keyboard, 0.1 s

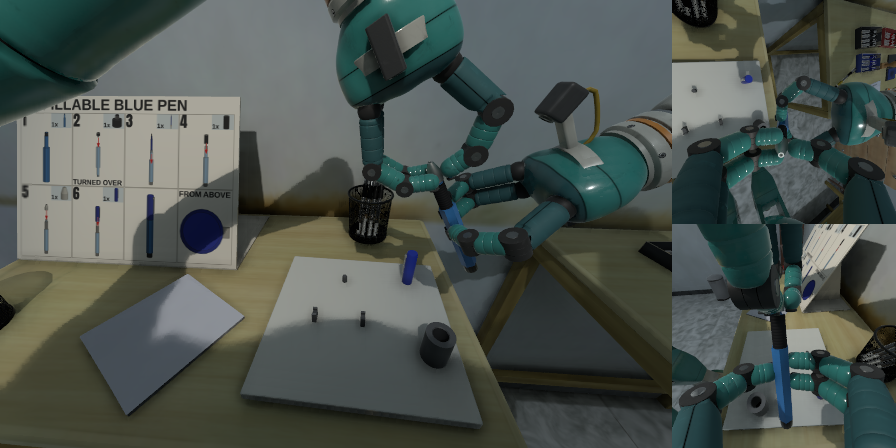R 115 139 217, -85 52 10, 12 -1 99, 9, tips 0 -15 130, 12 11 129, -12 11 130. L 97 85 215, 49 87 -4, 84 -48 -26, 3, tips 0 12 130, 12 -9 131, -12 -7 131. Base. Head 6 32. Camera 297, 0 52 85, 100 0 0

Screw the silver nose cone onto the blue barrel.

R> x9 L> x3 thumb 0 -1 -1 index 0 1 0 middle 0 1 -1
